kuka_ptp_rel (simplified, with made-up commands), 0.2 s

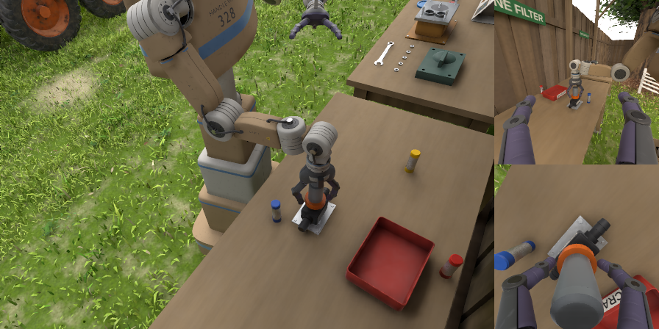R joints 23 3 5 77 3 -101 -35, 431 -329 931, 0 0 -100, 90 44 0, 65, tips 0 -41 146, 0 41 147. L joints 1 42 -9 124 -49 17 137, 317 104 1194, 24 -97 -7, -97 -24 6, 126, tips 0 75 146, 0 -74 147. Torso joints 689. Base. Camera 529 -886 1711, -32 59 -74, 93 36 -11

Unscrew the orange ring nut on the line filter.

R: PTP_REL {A1 0.36, A2 0.60, A3 -3.48, A4 -0.54, A5 10.98, A6 -0.11, A7 17.75}
R: GRIP(65.4)
